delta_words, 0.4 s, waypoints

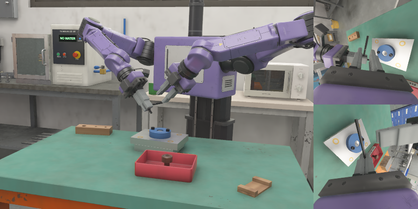R -28 211 1096, 55 71 -44, 55 -71 -45, 5. L 28 176 1115, -55 71 44, 56 70 -44, 24. Base. Camera 360, 0 18 98, 100 -2 0

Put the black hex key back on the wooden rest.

R right 0 tipaway 0 close 5 L left 25 down 31 away 19 tipaway 0 B500500500
